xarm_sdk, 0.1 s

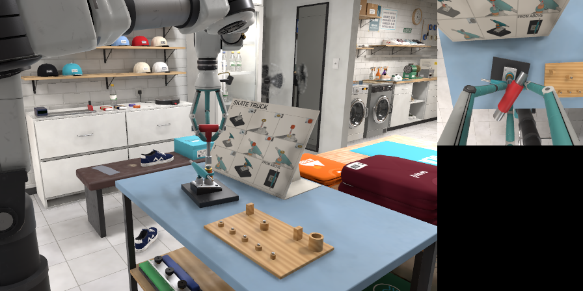R 556 192 192, 0 0 -100, -46 -89 0, 16, tips 0 -14 199, 12 7 199, -13 7 199. Base. Camera 28 -695 437, 52 82 -25, 84 -54 0
arm.set_servo_cartesian([555.5, 192.0, 192.1, 179.8, -0.2, -27.6])
arm.set_gripper_position(76)
arm.move_thumb(0.0, -13.8, 199.1)
arm.move_index(12.3, 7.5, 198.9)
arm.move_middle(-12.5, 7.5, 198.9)
base.move(0.0, 0.0, 0.0)

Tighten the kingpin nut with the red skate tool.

arm.set_servo_cartesian([555.7, 193.1, 192.2, 179.9, -0.1, 8.4])
arm.set_gripper_position(4)
arm.move_thumb(0.0, -6.2, 196.5)
arm.move_index(3.3, 0.5, 195.9)
arm.move_middle(-3.5, 0.5, 195.9)
